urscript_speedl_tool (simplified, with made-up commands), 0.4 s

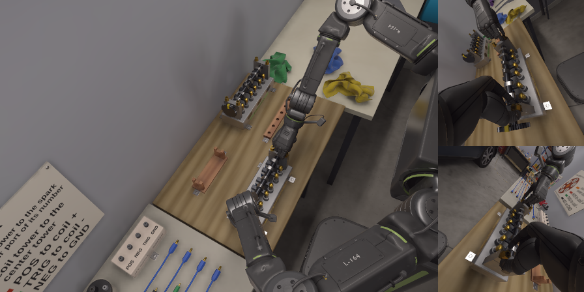R 137 951 584, 2 100 3, -62 4 -78, 14, tips 13 21 105, 12 58 105, 5 36 62, -8 34 56, -18 33 50. L 5 953 370, -4 98 -20, -16 -21 -97, 5, tips 13 -26 104, 13 -50 106, 5 -36 62, -8 -34 55, -18 -32 50. Base. Camera 1108, -8 83 55, 99 10 0

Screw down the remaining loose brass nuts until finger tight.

right: speedl(in_tool([0.000, 0.000, 0.000, 0.00, 0.00, 0.00]), a=5)
right: rq_move(213)
right: set_thumb([0.000, 0.000, 0.000])
right: set_index([0.000, 0.000, 0.000])
right: set_middle([0.000, 0.000, 0.000])
right: set_ring([0.000, 0.000, 0.000])
right: set_little([0.000, 0.000, 0.000])
left: speedl(in_tool([0.003, -0.001, 0.000, 0.00, -0.24, 1.11]), a=5)
left: rq_move(255)
left: set_thumb([0.006, -0.055, -0.025])
left: set_index([0.010, 0.053, -0.030])
left: set_middle([0.001, 0.000, -0.005])
left: set_ring([0.000, 0.000, -0.003])
left: set_little([0.001, 0.000, -0.003])
set_base([0.000, 0.000, 0.000])
